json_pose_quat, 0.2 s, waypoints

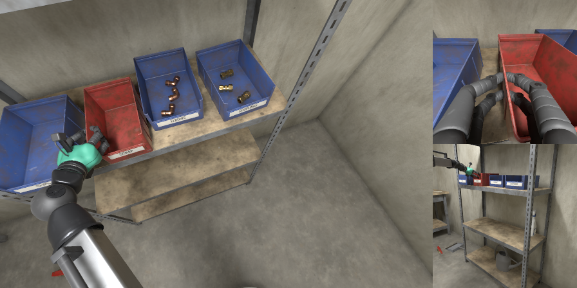R 484 882 589, 73 54 -43, 62 -79 5, 0, tips 18 -7 145, 18 5 146, -18 6 146, -18 -6 146. Camera 380 419 1097, 41 20 -89, 42 -91 -1
{"arm": {"position": [0.484, 0.882, 0.589], "rotation": [0.153, -0.794, -0.289, -0.513], "gripper": 0.000, "thumb": [0.018, -0.007, 0.145], "index": [0.018, 0.005, 0.146], "middle": [-0.018, 0.006, 0.146], "ring": [-0.018, -0.006, 0.146]}}

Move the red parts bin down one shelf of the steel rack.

{"arm": {"position": [0.484, 0.881, 0.590], "rotation": [0.152, -0.791, -0.289, -0.517], "thumb": [0.018, 0.017, 0.130], "index": [0.018, -0.029, 0.120], "middle": [-0.018, -0.029, 0.121], "ring": [-0.018, 0.029, 0.120]}}
